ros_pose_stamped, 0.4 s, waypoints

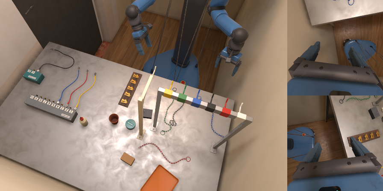R 439 -49 122, 20 54 -82, 95 12 31, 94. L 307 406 128, 17 11 -98, -10 -99 -13, 94. Base. Camera 1128 404 1119, -38 -25 -89, -57 82 0
right_pose: {position: {x: 0.4393, y: -0.0490, z: 0.1220}, orientation: {x: -0.601, y: -0.741, z: -0.285, w: 0.097}}
right_gripper: {position: 0.0940}
left_pose: {position: {x: 0.3073, y: 0.4058, z: 0.1283}, orientation: {x: -0.993, y: 0.056, z: -0.082, w: 0.061}}
left_gripper: {position: 0.0940}
base: {forward: 0.0000, left: 0.0000, turn_left: 0.000}

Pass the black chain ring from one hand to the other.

right_pose: {position: {x: 0.4905, y: 0.0919, z: 0.0947}, orientation: {x: -0.669, y: -0.659, z: -0.273, w: 0.209}}
right_gripper: {position: 0.0341}
left_pose: {position: {x: 0.4035, y: 0.3664, z: 0.1854}, orientation: {x: -0.955, y: 0.131, z: -0.267, w: -0.018}}
